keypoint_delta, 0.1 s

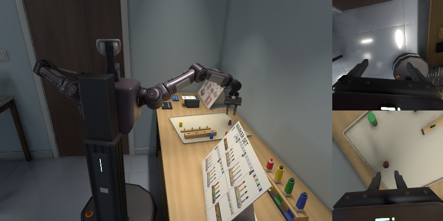R 478 613 1334, 0 100 0, -97 0 23, 38. L -602 703 1479, 0 100 0, 99 0 -16, 110. Base. Camera 706, 1 41 91, 100 -2 0

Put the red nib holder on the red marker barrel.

R501511497 L500500500 B500500500
